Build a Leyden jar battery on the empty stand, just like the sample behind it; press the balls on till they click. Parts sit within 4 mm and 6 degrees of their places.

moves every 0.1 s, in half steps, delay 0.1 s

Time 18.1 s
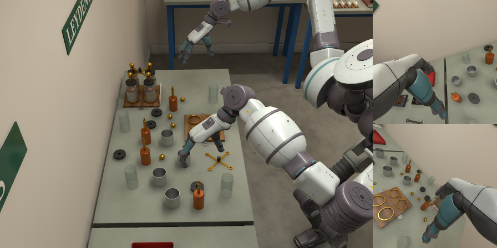C541 R510737652499600501408500461119t521486652i530630654m506630655e641651677 L510736485501600500592499539119t522514652i530370654m506370654e607715412

hold
R500494500e499484490 L500494500e494512503
R501482501e496456470 L500480500e484530510
R501464501e495430457 L501464499e480532517
R501452499e494420453 L501452499e478524524
R501444499e494420456 L503444500499500501500e480512525
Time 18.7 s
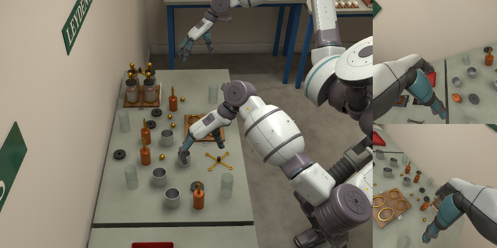C541 R510731652499600501408500461119t521486652i530630654m506630655e640644672 L510731485501600501592499539119t522514652i530370654m506370654e605720413

R501448501499500501500e495430466 L501448501e483504525
R500454503e496442482 L500456503e490494521
R499458501e497452494 L499458501e491490520
R499458501e499456499 L499458501e490488521
R500458500e499458499 L499458499e490492521
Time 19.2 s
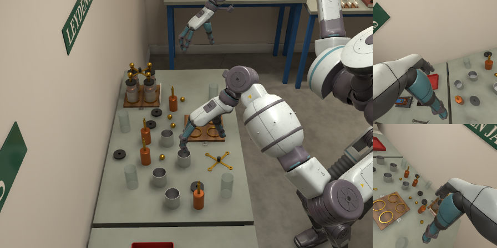C541 R510719652498600500408499461119t521486652i530630654m506630655e639627665 L510718486500600500592500539119t522514652i530370654m506370654e601720419

R500460500e499458499 L500462500e490496524
R499464499e496460501 L500468500e490504527
R499478499501500499500e493466504 L499482499e490516527
R499494499 L497498500500500497500e490524524
Le491520517
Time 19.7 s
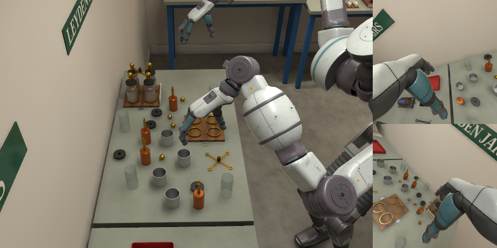C541 R510710652499600501408499461119t521486652i530630654m506630655e639616665 L510710485500600500592500539119t522514652i530370654m506370654e599720425

hold
hold
hold
B500501501
B501505506
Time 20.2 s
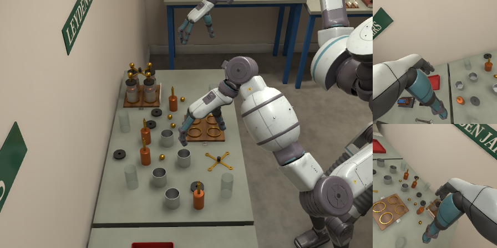C541 R510711651499600501408499461119t521486652i530630654m506630655e638616666 L510711485501600500592499539119t522514652i530370654m506370654e597723427

B502512513
B502519521
B503526527
R503496492 B503531533
B504534536
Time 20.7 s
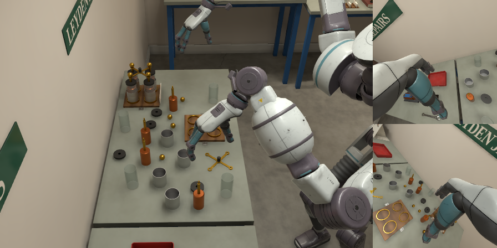C541 R506711632499600500411499455119t521486652i530630654m506630655e634616656 L517711466501600500589499545119t522514652i530370654m506370654e606723416

B504536538
B504536538
B504535537
B503531535
B503527530
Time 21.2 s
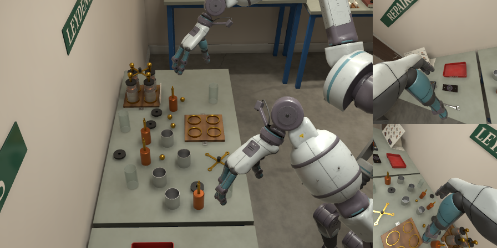C541 R504711588499600501417500444119t521486652i530630654m506630655e627616630 L536711426501600501583499556119t522514652i530370654m506370654e631723388

B503521523
B502515516
hold
hold
hold
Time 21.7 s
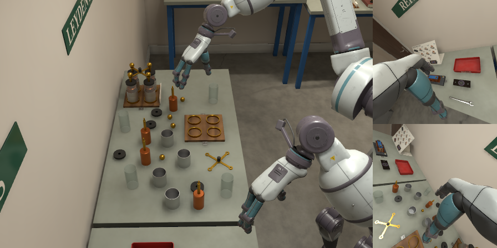C541 R505711568499600501421500439119t521486652i530630654m506630655e624616615 L547711408501600501579499561119t522514652i530370654m506370654e647723375

hold
hold
hold
hold
hold
